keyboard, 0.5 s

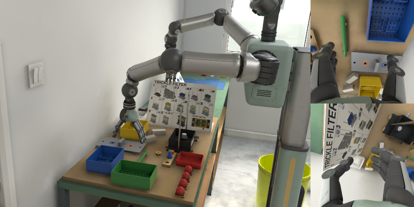R 102 409 1889, 1 100 0, 18 0 -98, 44, tips 0 -32 145, 23 30 147, 0 30 147, -23 30 147. L -105 609 1424, -1 100 -1, -97 0 26, 126, tips 0 75 146, 23 -74 147, 0 -74 147, -23 -74 147. Base. Camera 739, 1 29 96, 100 -4 0

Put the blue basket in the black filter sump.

L> a79 r1 s64 middle 0 -1 0
